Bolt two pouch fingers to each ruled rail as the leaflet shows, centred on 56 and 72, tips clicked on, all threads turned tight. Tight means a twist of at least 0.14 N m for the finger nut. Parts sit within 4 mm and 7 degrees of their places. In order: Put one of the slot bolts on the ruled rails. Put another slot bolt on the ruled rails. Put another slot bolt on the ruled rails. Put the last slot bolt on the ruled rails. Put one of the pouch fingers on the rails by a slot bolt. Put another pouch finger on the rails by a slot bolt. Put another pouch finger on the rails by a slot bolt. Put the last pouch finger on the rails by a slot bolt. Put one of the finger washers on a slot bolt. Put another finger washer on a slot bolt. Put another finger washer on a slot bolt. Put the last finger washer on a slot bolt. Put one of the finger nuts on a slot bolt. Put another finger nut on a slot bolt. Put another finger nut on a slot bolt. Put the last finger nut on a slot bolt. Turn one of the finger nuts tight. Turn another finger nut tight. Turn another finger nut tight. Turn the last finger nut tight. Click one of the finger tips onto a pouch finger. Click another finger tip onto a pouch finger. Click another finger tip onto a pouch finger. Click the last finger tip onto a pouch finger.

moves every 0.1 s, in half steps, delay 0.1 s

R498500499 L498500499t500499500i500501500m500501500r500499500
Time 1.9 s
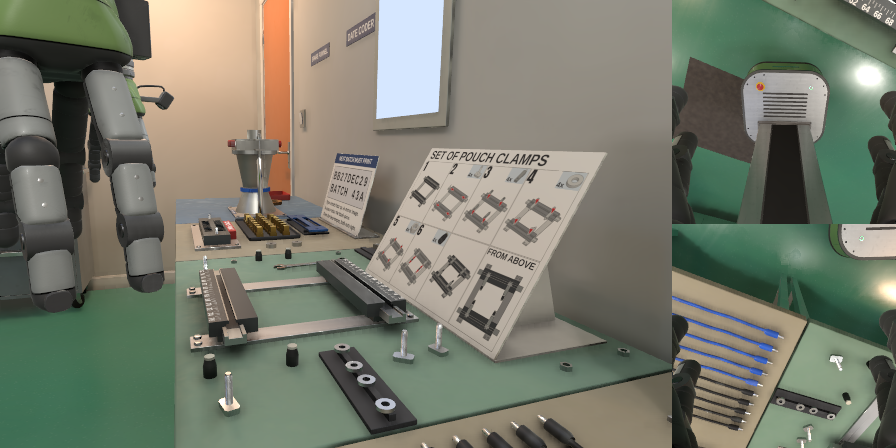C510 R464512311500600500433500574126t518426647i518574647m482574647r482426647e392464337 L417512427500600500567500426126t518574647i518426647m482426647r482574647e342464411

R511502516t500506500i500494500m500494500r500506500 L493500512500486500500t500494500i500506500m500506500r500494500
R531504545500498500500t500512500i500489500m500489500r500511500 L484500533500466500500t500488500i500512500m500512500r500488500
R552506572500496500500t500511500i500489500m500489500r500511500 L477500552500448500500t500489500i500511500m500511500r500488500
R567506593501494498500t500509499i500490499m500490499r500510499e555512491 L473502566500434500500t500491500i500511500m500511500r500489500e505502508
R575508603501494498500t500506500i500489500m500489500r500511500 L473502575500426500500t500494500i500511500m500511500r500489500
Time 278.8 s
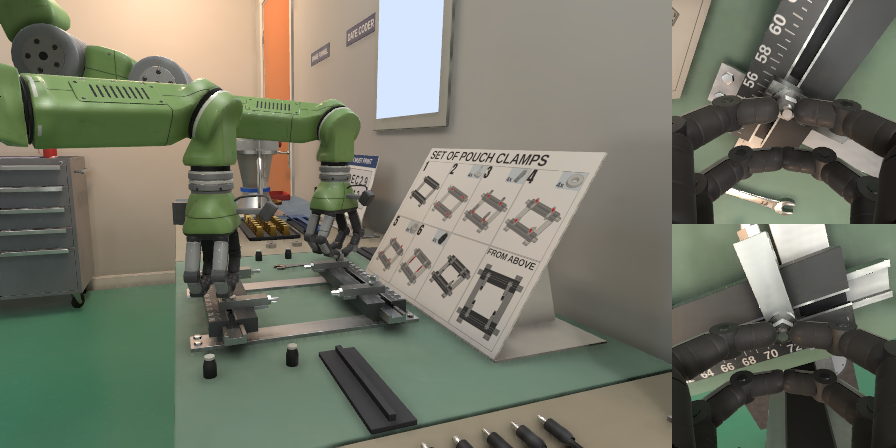C510 R459552404500600500502500400007t519488631i518512631m482505631r482494631e401482351 L501552463500600500432500427008t518513631i518489631m482494629r482505630e425475452

hold
Rt500503498i500494497m500494497r500506497 L496500501t500497499i500507497m500505498r500495498
Rt500500499i500499500m500499500r500501500 Lt500500501i500501500m500501500r500499500
Rt500499500i500501500m500501500r500499500 Lt500501500i500499500m500499500r500501500
Rt500498500i500502500m500502499r500498499 Lt500502499i500498499m500499499r500502499
Rt500497500i500503500m500502499r500498499 Lt500502499i500498499m500498499r500502499
Rt500497500i500504500m500503499r500497499 Lt500503500i500497500m500497500r500502500
Rt500493500i500508500m500512500r500490500 Lt500506500i500493500m500490500r500511500
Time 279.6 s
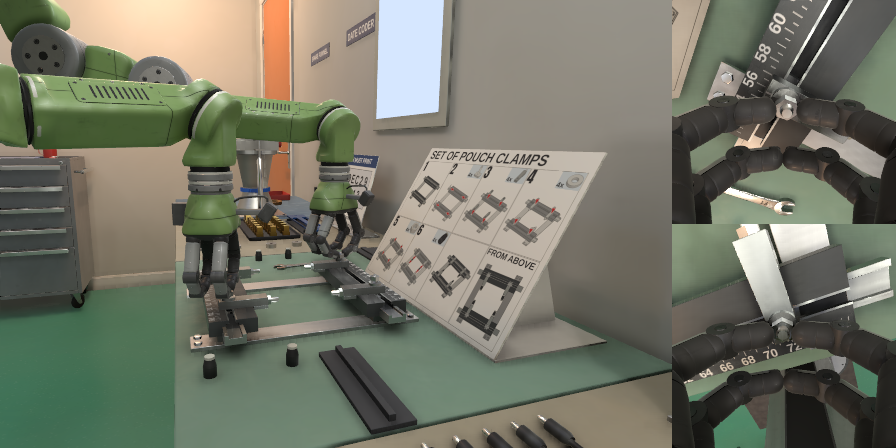C510 R459552404500600500503500400011t519486631i518513631m482507631r482491631e401482351 L501553463500600500432500427012t518515630i518487630m482492629r482507630e425475452

R498500499t500496500i500505500 Lt500504500i500494500m500491501r500510501
Ri500502500 Lt500501500i500497500m500493501
Lr500504501
Rm500501500 Lr500502500
hold
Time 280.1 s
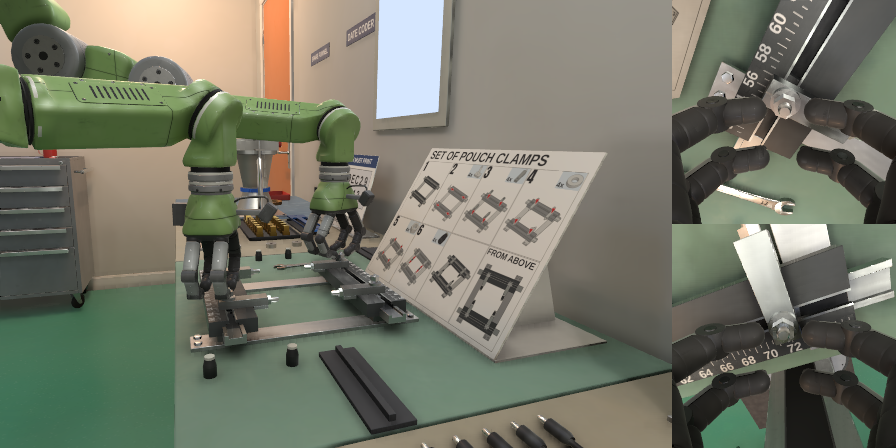C510 R459552404500600500503500400022t519481630i518519631m482519631r482482631e401482351 L501552463500600500432500427022t518519631i518481631m482482630r482518631e425475452

Lm500499500
hold
R499500497500486500500 L495498496500486500500
R498500493500460500500 L494498494500460500500
R500500489500432500500 L491500490500432500500
R501502485500408500500e503522503 L490500486500408500500e506500496
R505500485500394500500 L491500484500394500500e506496496
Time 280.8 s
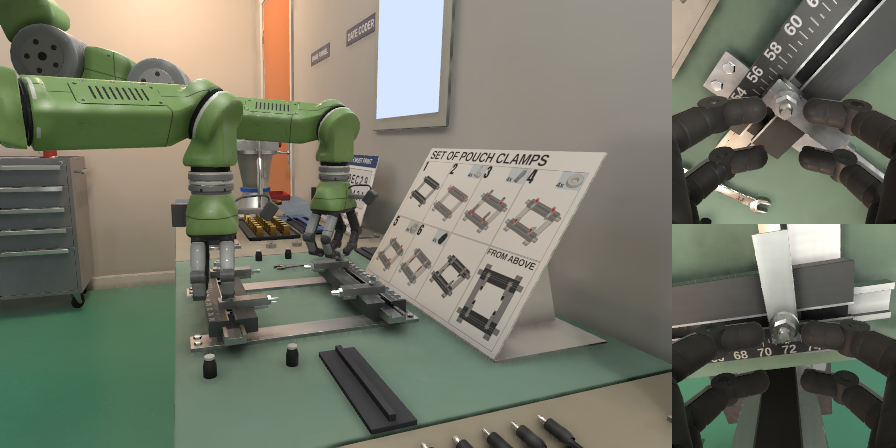C510 R459552403500600500529500404021t519481630i518519631m482519631r482482631e401483351 L501552462500600500454500411022t518519631i518481631m482481630r482518630e424476452

R510500484500390500500e506516506 L495498483500390500500e508504494
R512500489500388500500e510502508 L500498483500388500500e510508495
R513500492500388500500 L502500484500388500500
R515500495500388500500 L505500485500388500500
R515500499500390500500 L507500486500390500500
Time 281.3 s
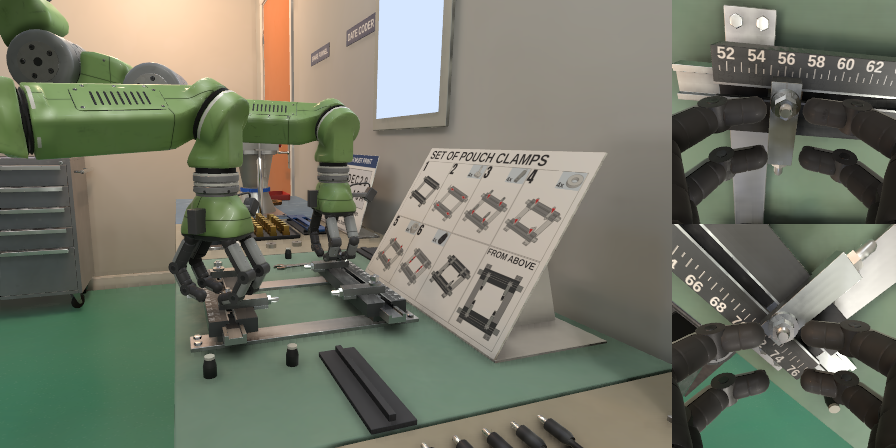C510 R462552399500600500596500472021t519481630i518519631m482519631r482482631e401486351 L501552458500600500548500412022t518519631i518481631m482481630r482518630e423478450

R512500502498390499500 L510500489500390500500
R513500505500388500500 L511498493500390500500
R512500508500388500500 L512498496500390500500
R511500512500390500500 L511498500501388498500
R506500513500390500500 L512498502501388498500
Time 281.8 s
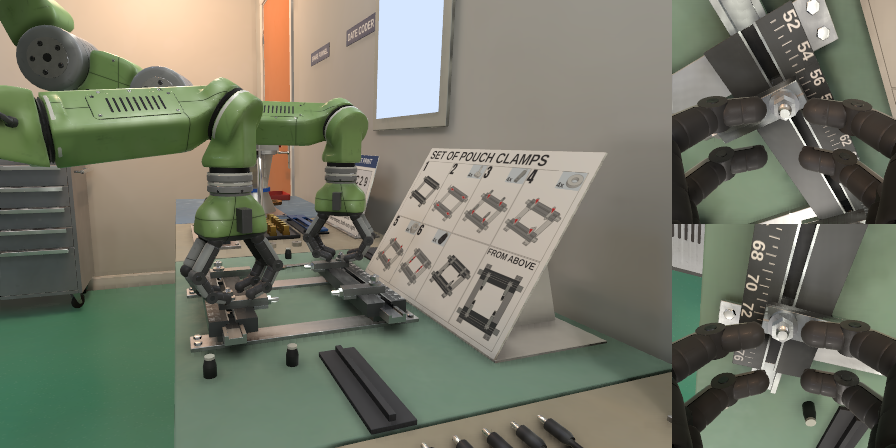C510 R466552400500600500581500558021t519481630i518519631m482519631r482482631e404490353 L504552456500600500599500483022t518519631i518481631m482481630r482518630e427479449

R504500514500388500500 L511500506500388500500
R499500515500388500500 L509500510500390500500
R498500516500390500500e513506511 L509498512500390500500e525482509
R495500515500390500500 L506498513500390500500
R490500516500390500500 L501498515500388500500
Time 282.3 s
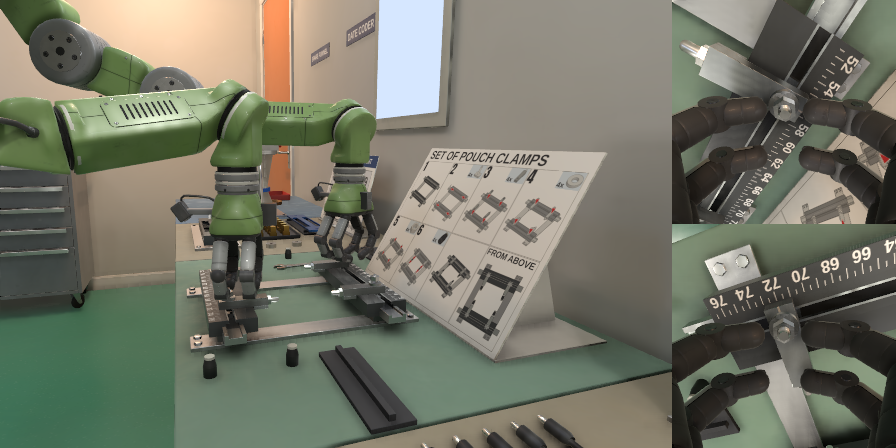C510 R468552404500600500485500599021t519481630i518519631m482519631r482482631e407492355 L508553457500600500559500580022t518519631i518481631m482481630r482518630e431479450

R487502512500388500500 L497498516501388498500
R485500512500388500500 L495498515501390498500
R484500509500390500500 L490498516500390500500
R483500505500390500500 L488498515500388500500
R482500502500390500500 L486498514500388500500
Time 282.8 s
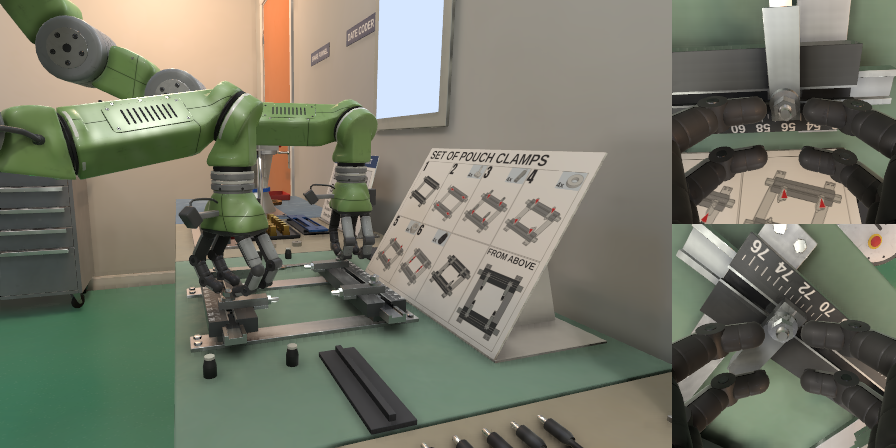C510 R465552408500600500408500540021t519481630i518519631m482519631r482482631e407495356 L509552462500600500464500593022t518519631i518481631m482481630r482518630e431480452

R481500500500388500500 L483500511500390500500
R480500495500390500500 L482498509500390500500
R482502491500390500500 L479500505500390500500
R483500488500390500500 L478500501500390500500
R486500486499388502500 L480500497500388500500
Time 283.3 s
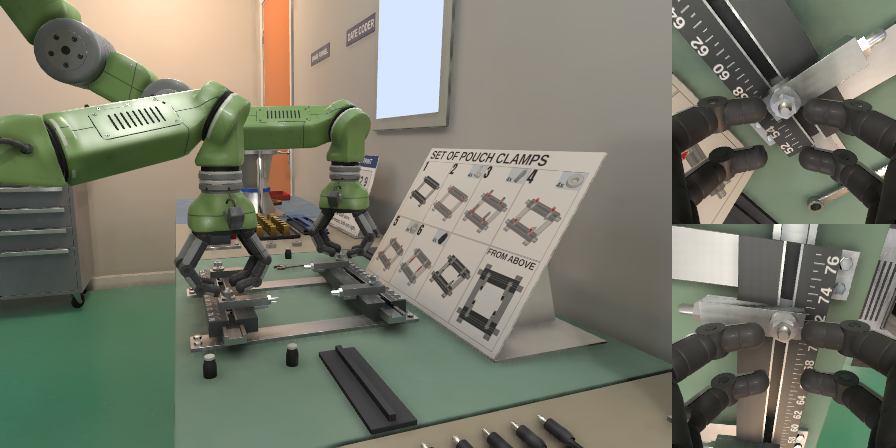C510 R461552408500600500412500453021t519481630i518519631m482519631r482482631e404498354 L506552464500600500404500529022t518519631i518481631m482481630r482518630e428484453

R489500488499398502500 L480498495500398500500
R494500487500416500500 L485498495500416500500
R495500490500444500500 L489500496500444500500
R498502495500474500500 L492500497500474500500
R498502499
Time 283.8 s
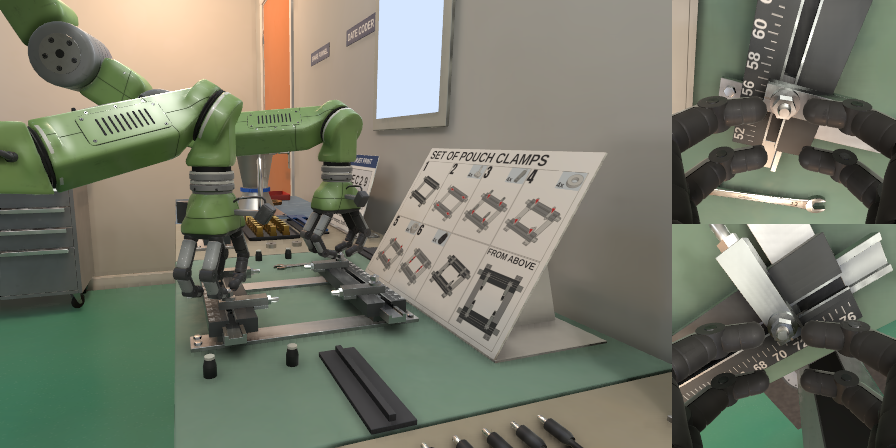C510 R459552404500600500483500402021t519481630i518519631m482519631r482482631e402500352 L502552464500600500418500442022t518519631i518481631m482481630r482518630e424488452

hold
hold
Rt500505500i500495500m500495500r500505500 Lt500495500i500505500m500505500r500495500
hold
Rt500505500i500495500m500495500r500505500 Lt500495500i500505500m500505500r500495500
Rt500503500i500495500m500495500r500505500 Lt500497500i500505500m500505500r500495500
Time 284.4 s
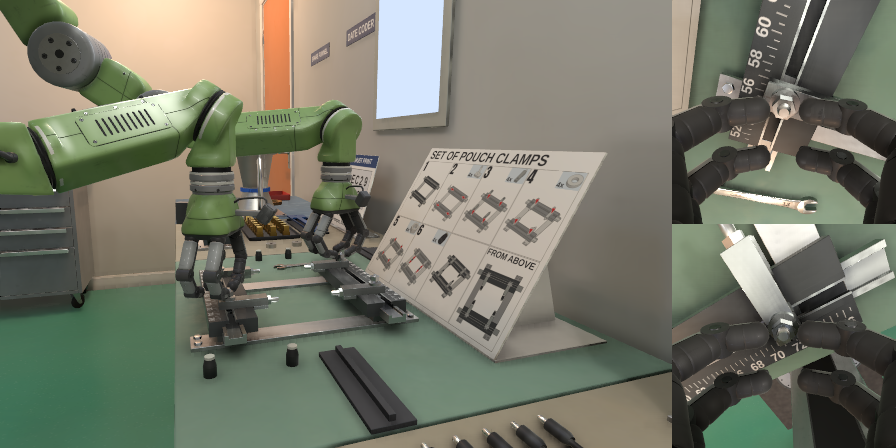C510 R459552404500600500486500401015t519485630i518515631m482516631r482485631e402500352 L502553464500600500420500440015t518515631i518484631m482484630r482515631e424488452

Rt500503500i500495500m500495500r500505500 Lt500497500i500501500m500505500r500495500
Rt500498500i500499500m500495500r500505500 Lt500502500m500505500r500495500
Rm500495500r500505500 Lm500505500r500495500
Rm500495500r500505500 Li500500499m500505500r500495500
R498500499t500502500i500497499m500498499r500502499 Lt500499500i500501500m500502500r500498500
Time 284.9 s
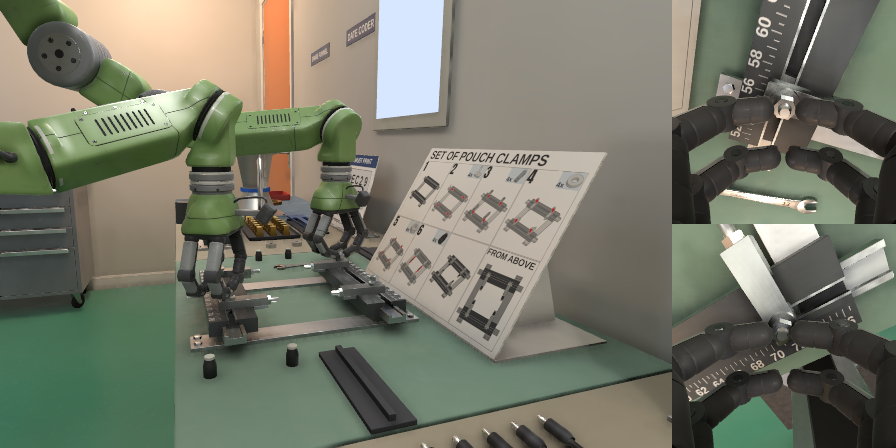C510 R459552404500600500485500401011t519485631i518512631m482509631r482492631e402500352 L502552464500600500420500440013t518515631i518486631m482491631r482508631e424488452

Rt500505498i500493497m500496497r500504497 Lt500496499i500505498m500503498r500497498
Rt500507497i500490495m500492494r500508494 Lt500493497i500509496m500507495r500493495
Rm500493495r500507495 Lt500492496i500512494m500509494r500491494
Rt500507496i500489494m500492495r500508495
Rt500508496i500488493m500491495r500509495 Lt500493496m500509495r500491495
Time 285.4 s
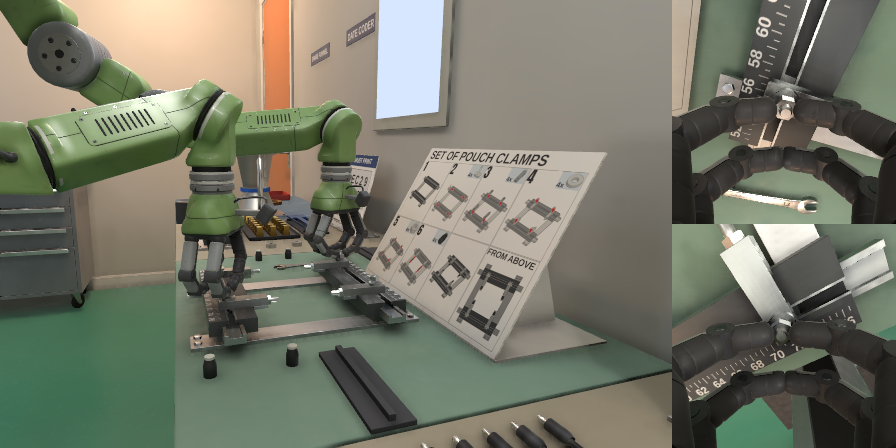C510 R459552404500600500485500401008t519487630i518511631m482506629r482494629e402500352 L502552464500600500420500440009t518513630i518488630m482494629r482506630e424488452

hold
hold
R497500501500514500500 L499498502500514500500
R498500506500540500500 L503498503500540500500
R501500509500568500500 L507498505501568498500
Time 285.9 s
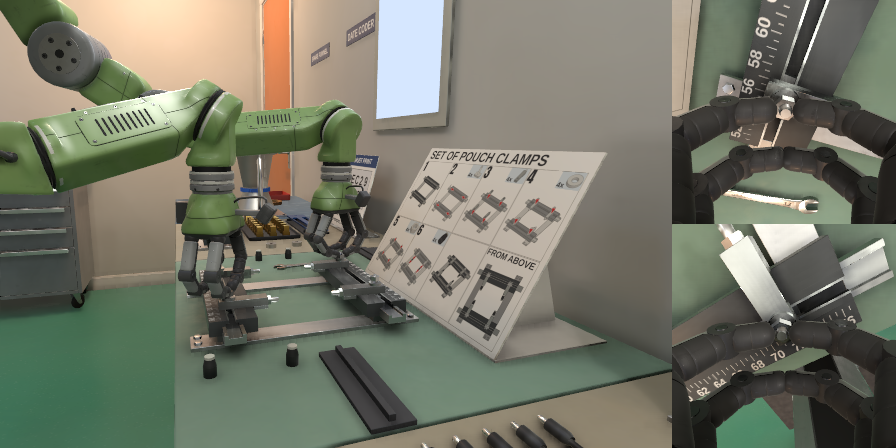C510 R459552404500600500485500401008t519487630i518511631m482506629r482494629e402500352 L502552464500600500419500441009t518513630i518488630m482494630r482506630e424488452

R504500512500592500500 L509498503501592498500
R508500513500606500500 L512498502500606500500
R511502510501610498500 L513498498500610500500
R514502509501610498500 L513498494500610500500
R513500505500610500500 L512498491500610500500
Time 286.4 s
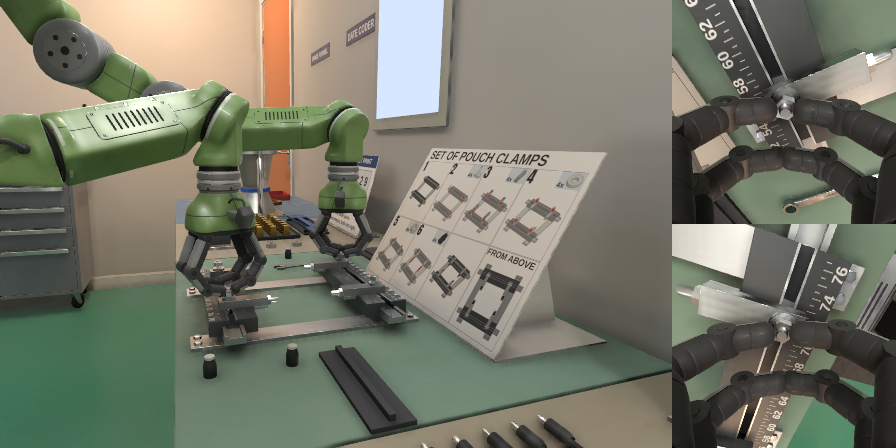C510 R461552407500600500416500445008t519487630i518511631m482506629r482494629e404497354 L506552465500600500402500520009t518513630i518488630m482494630r482506630e428484453

R516500502500612500500 L510498491500612500500
R516502497500612500500 L507498487501612498500
R515502495500612500500 L503498484501612498500
R512502491500610500500 L500500483500612500500
R510502489501610498500 L498500482500610500500
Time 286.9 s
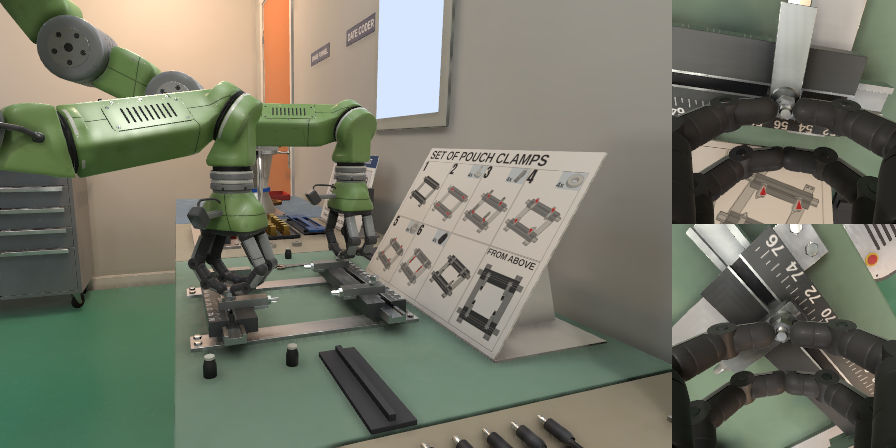C510 R465552408500600500409500541008t519488630i518511631m482506629r482494629e407494356 L509552462500600500465500594009t518513630i518488630m482494630r482506630e431480452

R509502486501612498500 L493498483500610500500
R506502483500612500500 L489498483500612500500
R502502482500610500500 L486498485500612500500
R500502483501610498500e503498499 L486500486500610500500
R495502483501610498500 L483500488500610500500
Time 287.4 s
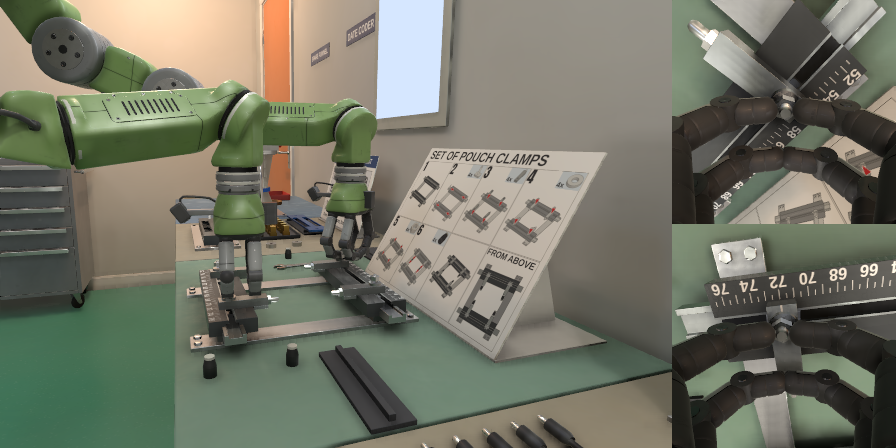C510 R468552405500600500476500597008t519488630i518511631m482506629r482494629e407490355 L508552458500600500552500585009t518513630i518488631m482494630r482506630e430480450

R493500483500610500500 L482500491500612500500
R489502483500612500500 L480500495500612500500
R488502487500612500500 L479500499500610500500
R484502490500610500500 L478500501500610500500
R482502491500610500500 L481500506500612500500
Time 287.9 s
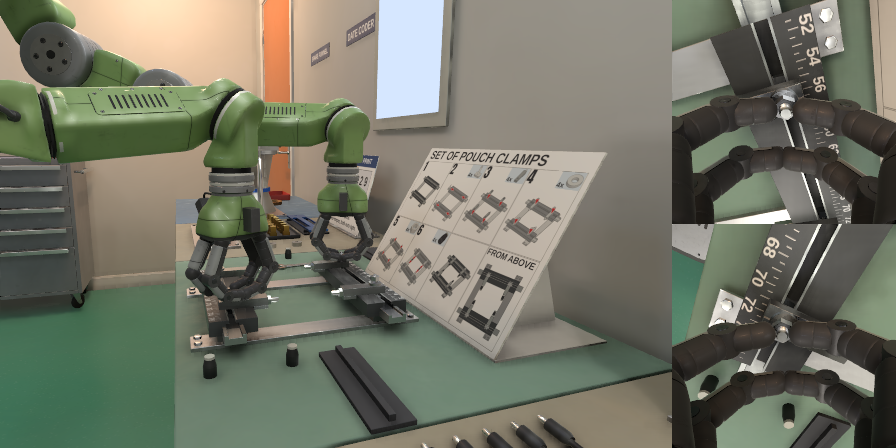C510 R466552400500600500576500565008t519488630i518511631m482506629r482494629e404487353 L504553456500600500600500492009t518512630i518488631m482494630r482506630e427480449

R480502495498610499500 L482500509500612500500
R479502499498612499500 L483500511500612500500
R480502502501612498500e498506499 L487500512500610500500e504482508
R482502504501610498500 L490500516500610500500
R482502509500610500500e505510504 L492500516500612500500
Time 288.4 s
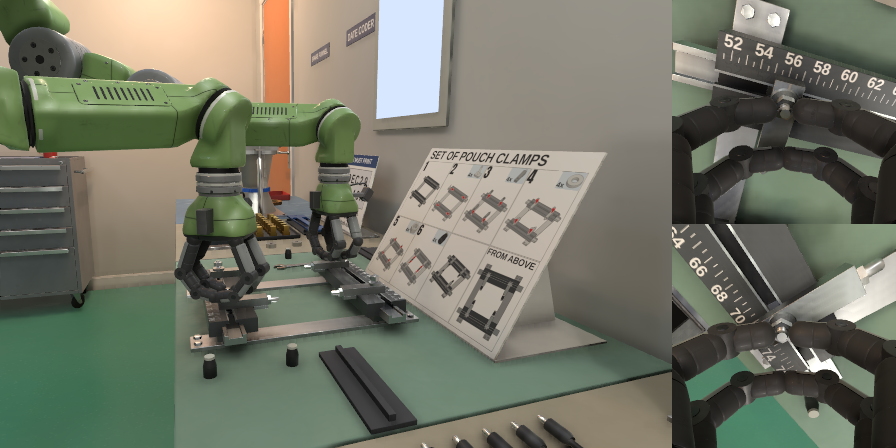C510 R463552399500600500598500480007t519488630i518511631m482506629r482494629e401484351 L501553458500600500555500417009t518512630i518488631m482494630r482506630e423480450

R485502512500610500500 L496500518500612500500
R489502513500610500500 L500500517500610500500
R491502514500602500500e511502510 L502498513500600500500
R493502513500586500500e511510510 L502500511500584500500e523478508
R495502509500558500500e509510510 L502500507500558500500e521474507
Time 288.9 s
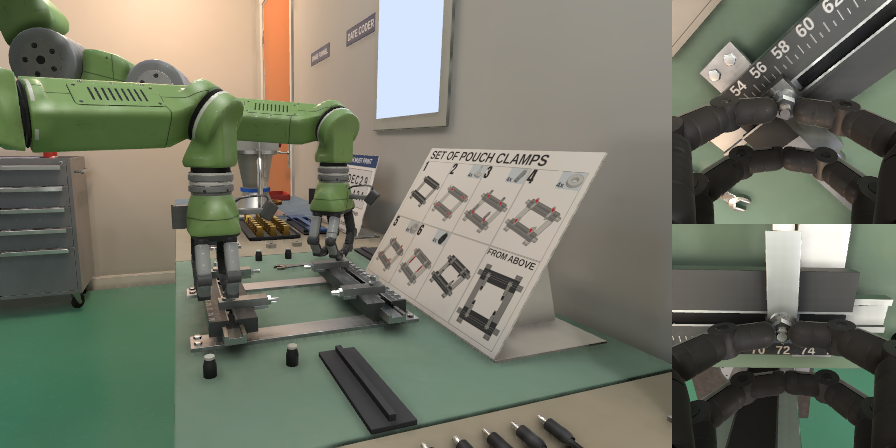C510 R459552402500600500537500407007t519488630i518511631m482506629r482494629e401484351 L501553462500600500461500408009t518512630i518488631m482494630r482506630e424476452

R497502503500526500500e509500510 L499498502500528500500e518484504
R497502501
hold
hold
R498500499500500500500
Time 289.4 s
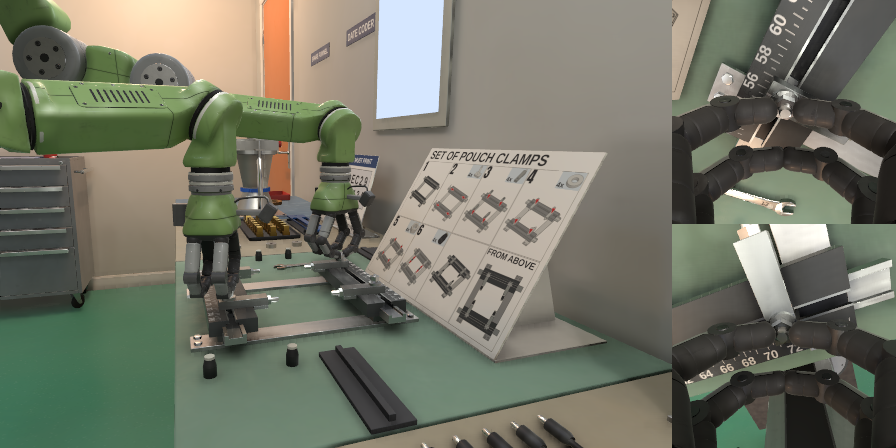C510 R459552404500600500503499400007t519488630i518511631m482506629r482494629e401484351 L501553463500600500431500427008t518512630i518488631m482494630r482506630e425474452

L496500501
hold
hold
Rt500504498i500492496m500494497r500505497 Lt500496498i500507496m500506497r500494497
Rt500501500i500499500m500499500r500501500 Lt500499500i500501500m500501500r500499500
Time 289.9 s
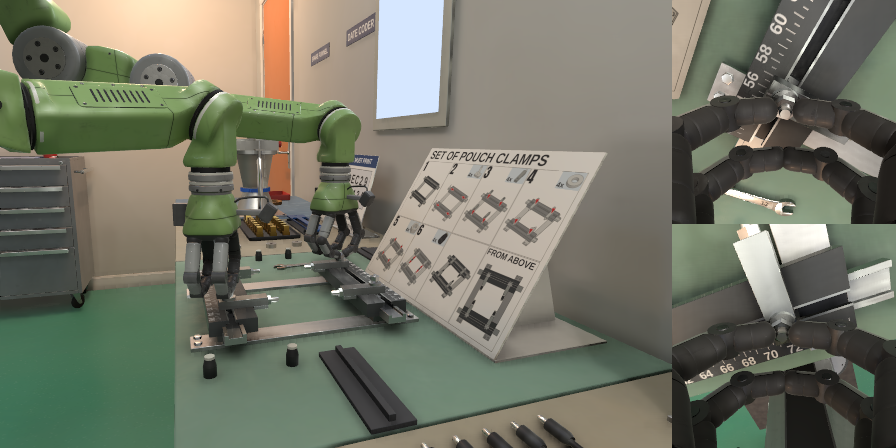C510 R459552404500600499503499400007t519488630i518511631m482506629r482494629e401484351 L501553463500600500432500427008t518512630i518488631m482494630r482506630e425474452

R498502499t500499500i500501500m500501500r500499500 Lt500501500i500499500m500499500r500501500
Rt500498500i500502500m500502500r500498500 Lt500502500i500498500m500498500r500502500
Rt500497500i500503500m500502500 L496500499t500502499i500498499m500498499r500502499
Rt500497500i500503500m500503500r500497500 Lt500503500i500497500m500497500r500503500
Rt500494500i500507500m500510500r500490500 Lt500506500i500493500m500490500r500510500
Rt500496500i500505500 Lt500504500i500495500
Rt500498500r500492501 Lt500502500i500498500
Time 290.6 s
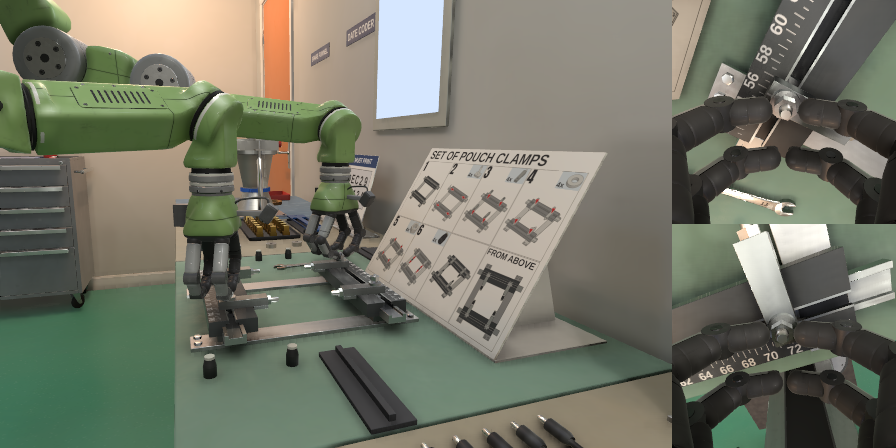C510 R459553404500600499503499400016t519483630i518515631m482511630r482489630e401484351 L502553463500600500432500427017t518517630i518484631m482489630r482511630e425474452

R496500499 Lm500496501r500504501
Rm500502501
hold
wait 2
R499500497500490500500 L494498498500490500500
R498500493500464500500 L493498495500466500500
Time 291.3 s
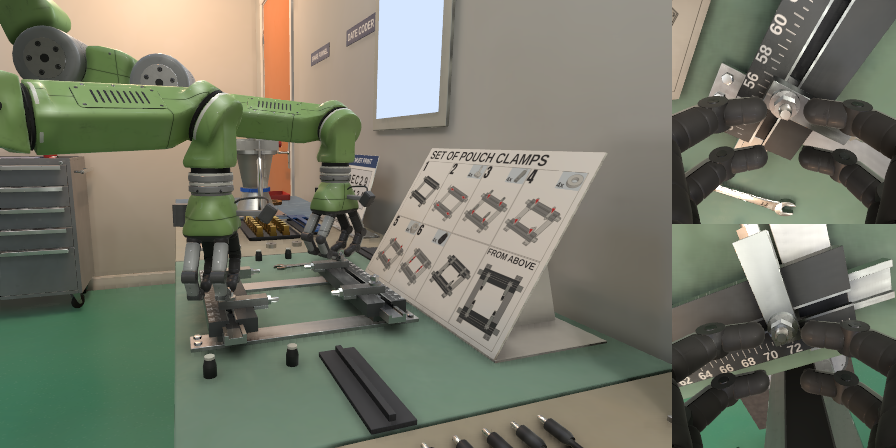C510 R459552404500600499503499400021t519481630i518519631m482519631r482482631e401484351 L501553463500600500432500427022t518519630i518482631m482481631r482518631e425474452

R500500489500436500500 L491500490500438500500
R501500485500412500500 L490500486501412498500
R505500487500396500500 L491500484501396498500
R507500486500390500500 L493498483500390500500
R510500489500390500500 L500498483500390500500
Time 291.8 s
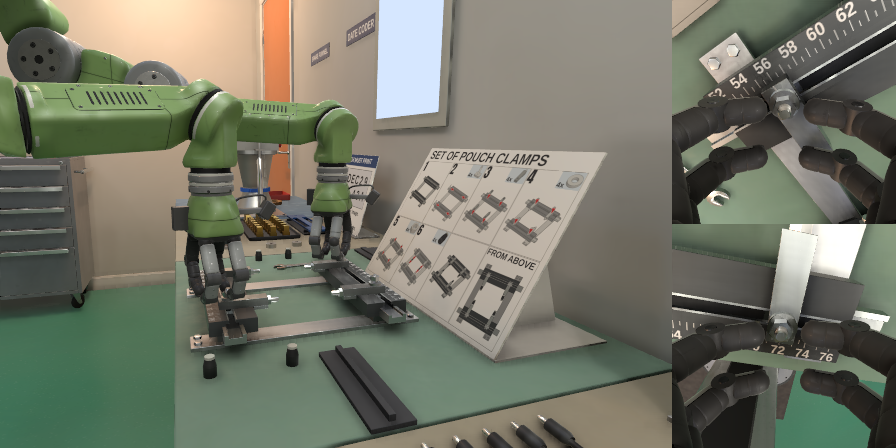C510 R460552401500600500560500420021t519481630i518519631m482519631r482482631e400486350 L500553461501600500486500401022t518519630i518482631m482481631r482518631e423477451

R513500492500390500500 L502500484500388500500
R515500495500388500500 L505500485500388500500
R515500499500388500500 L507498486500388500500
R513502500498388499500 L508498488500390500500
R513500505500390500500 L511500493500390500500
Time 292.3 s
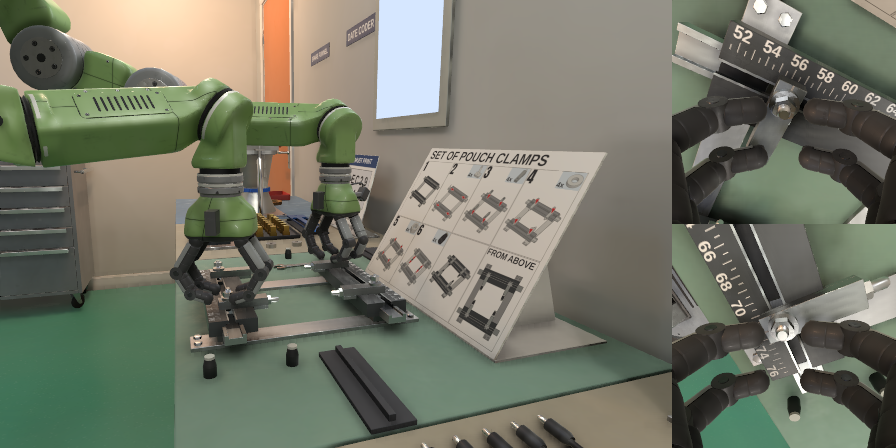C510 R464552399500600500600500507021t519481630i518519631m482519631r482482631e402489351 L502553457500600500576500435022t518519630i518482631m482481631r482518631e424480449

R512498508500390500500 L512500496500388500500
R511500510500388500500 L513500498500388500500
R508502513500388500500 L512498502501390498500
R504500514500390500500 L511498506501390498500
R501498515498390499500 L509498510500388500500
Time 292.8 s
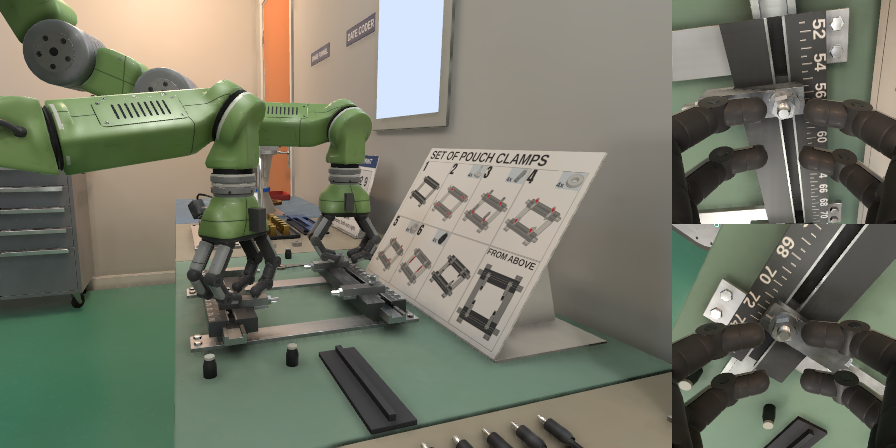C510 R467553402500600500547500588021t519481630i518519631m482519631r482482631e405492354 L506553456500600500596500529022t518519630i518482631m482481631r482518631e428480449

R498500516498390499500 L509496512500388500500
R495502515500388500500 L506498513500390500500
R491500514500388500500e512528513 L502500513501390498500e519486507
R489498513500390500500 L499498515501390498500
R487500512500390500500 L495498515500388500500
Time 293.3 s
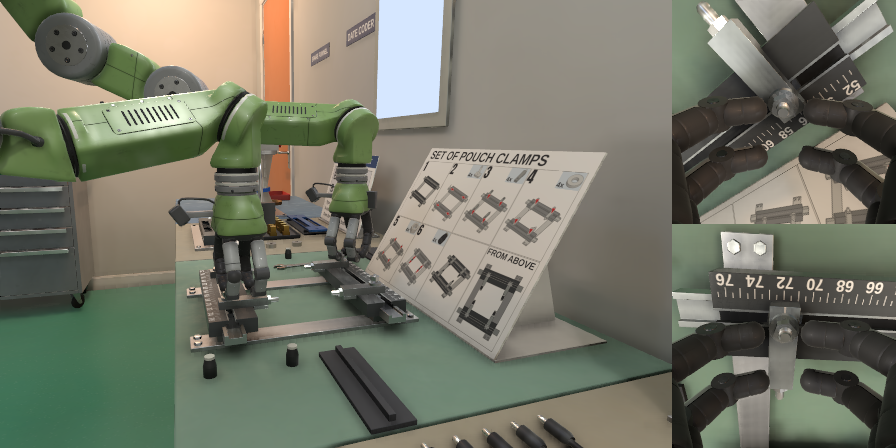C510 R467552405500600500460500592021t519481630i518519631m482519631r482482631e407496356 L509553459500600500537500593022t518519630i518482631m482481631r482518631e432478450

R484500509499388502500 L494496517500388500500
R483500507499388502500 L488500515500390500500
R482500504500390500500 L485500514501390498500
R481500500500390500500 L481498510501388498500
R480500495500390500500 L480498508498388499500
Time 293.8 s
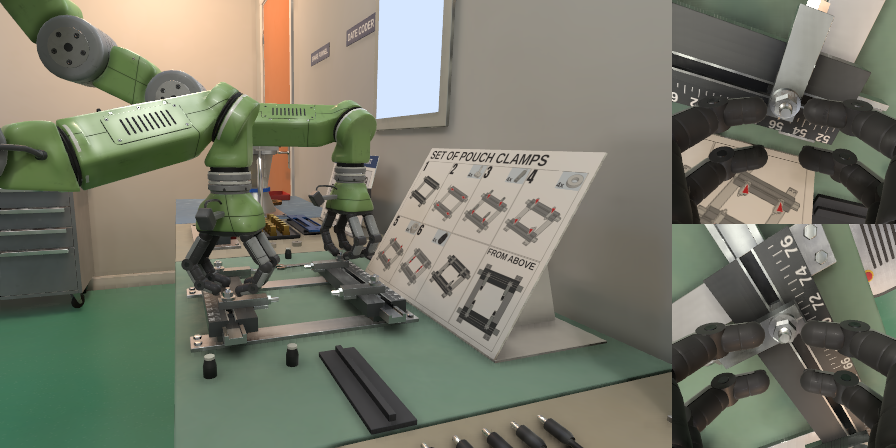C510 R464552408500600500400500505021t519481630i518519631m482519631r482482631e406500356 L508553463500600500433500574022t518519630i518482631m482481631r482518631e430481452

R482500491500390500500 L481498506498390499500
R484502490500390500500 L480500503500390500500
R487500489500388500500 L479500499500390500500
R489500488500394500500 L480500495500396500500
R492500487500412500500 L485498495500412500500
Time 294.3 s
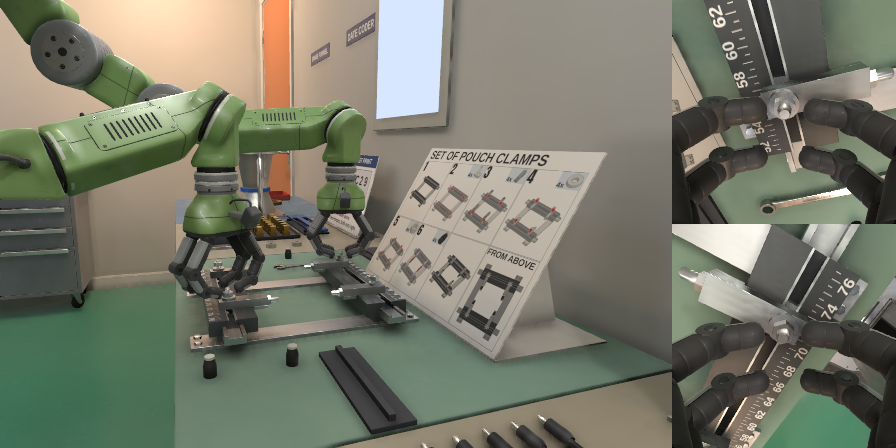C510 R460552407500600500434500425021t519481630i518519631m482519631r482482631e404503353 L504553465500600500400500493022t518519630i518482631m482481631r482518631e426486453

R493500489500438500500 L487498495500436500500
R496500494500468500500 L492498497500468500500
L496500499500490500500
hold
hold
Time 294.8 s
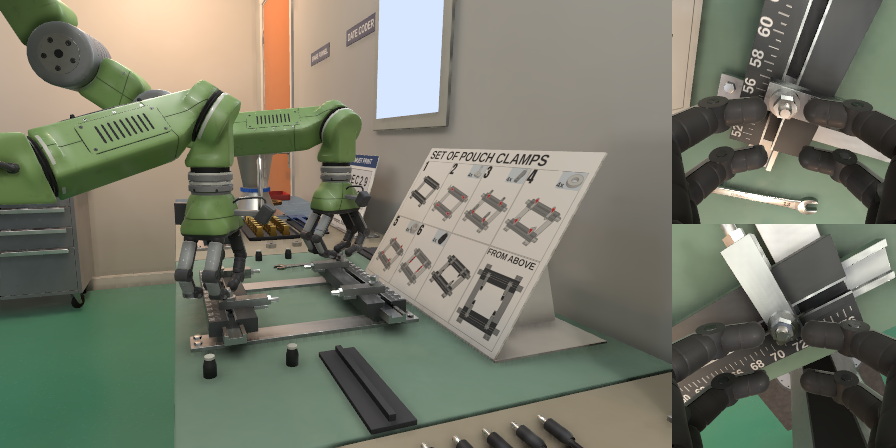C510 R459552404500600500486500401021t519481630i518519631m482519631r482482631e402504352 L502553464500600500420500440022t518519630i518482631m482481631r482518631e424488452

Rt500505500i500495500m500495500r500505500 Lt500494500i500504500m500505500r500495500
Rt500506500 Li500505500
Ri500495500m500495500r500505500 Lt500495500i500505500m500505500r500495500
Rt500503500i500495500m500495500r500505500 Lt500497500i500505500m500505500r500495500
Rt500502500i500495500m500495500r500505500 Lt500502500i500501500m500505500r500495500
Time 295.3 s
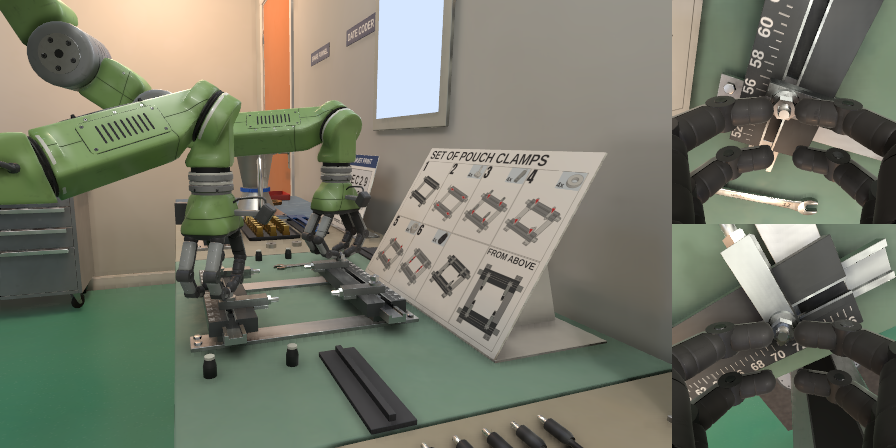C510 R459552404500600500486500401011t519487631i518514631m482514631r482487631e402504352 L502553464500600500420500440012t518514631i518486631m482486631r482514631e424488452

Rt500498500i500495500m500495500r500505500 Lm500505500r500495500
Ri500500499m500495500r500505500 Li500499500m500505500r500495500
R498502499m500495500r500505500 Lm500505500r500495500
Rt500502499i500497498m500498498r500502498 Lt500498500i500502499m500501499r500498499
Rt500505498i500493497m500496496r500504496 Lt500495498i500507496m500505496r500495496
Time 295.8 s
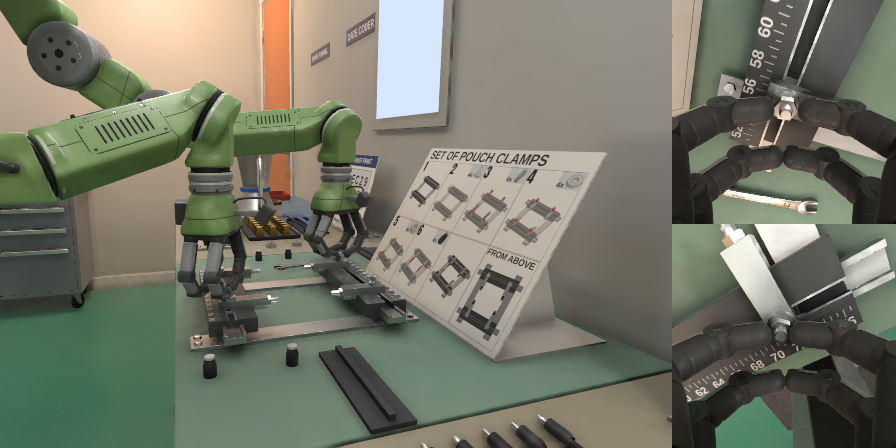C510 R459552404500600500486500401011t519485631i518512630m482507631r482493631e402504352 L502553464500600500420500440014t518516631i518486631m482493631r482507631e424488452

Lt500492497i500511495m500509494r500491494
Ri500493497m500496498r500504498 Lt500492496i500511495m500510494r500491494
Li500511495r500491495
hold
Rt500504498i500492496m500496498r500504498
hold
R497500501500510500500t500505498i500490495m500494497r500506497 L496498501500510500500
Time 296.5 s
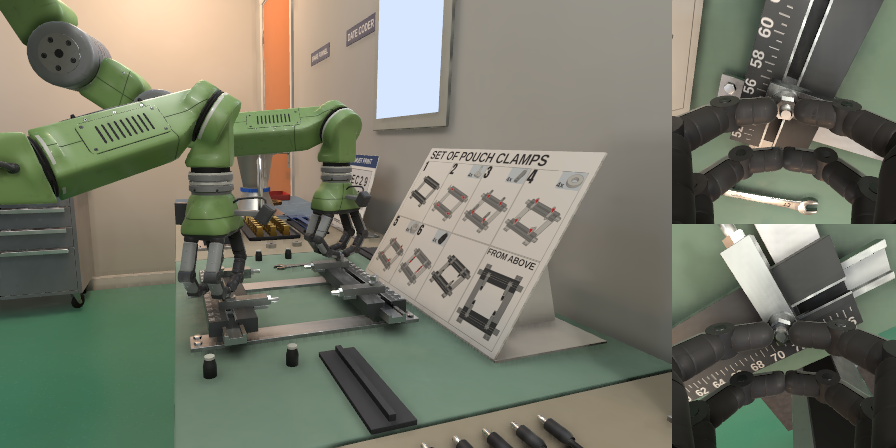C510 R459552404500600500486500401009t519487630i518511631m482506629r482494629e402504352 L502553464500600500420500440009t518513631i518488630m482494629r482506629e424488452

R499500504500534500500 L499498502500534500500
R501500509500562500500t500507497i500488494m500492496r500508496 L505500504500560500500
R504502512500588500500 L509500503500586500500
R508502513500604500500t500508496i500487493m500491495r500508495 L512498502500602500500
R511502510500610500500 L513498500500606500500
